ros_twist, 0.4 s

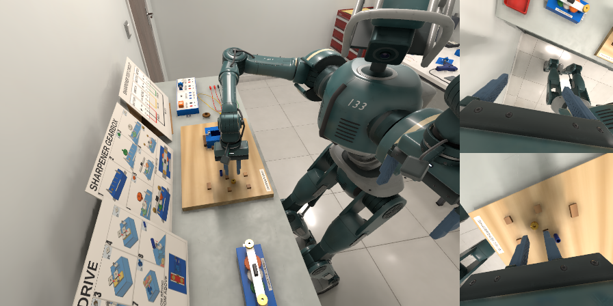R 435 -79 70, 0 0 -100, 96 -27 0, 30. L 231 347 334, 0 0 -100, 0 -100 0, 110. Base. Camera 595 513 706, -19 -72 -67, -95 29 -5

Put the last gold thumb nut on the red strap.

right_twist: {linear: {x: 0.006, y: 0.032, z: -0.032}, angular: {x: 0.00, y: -0.02, z: 0.24}}
right_gripper: {position: 0.030}
left_twist: {linear: {x: 0.000, y: 0.000, z: 0.000}, angular: {x: 0.00, y: 0.00, z: 0.00}}
left_gripper: {position: 0.110}
cmd_vel: {linear: {x: 0.000, y: 0.000}, angular: {z: 0.000}}
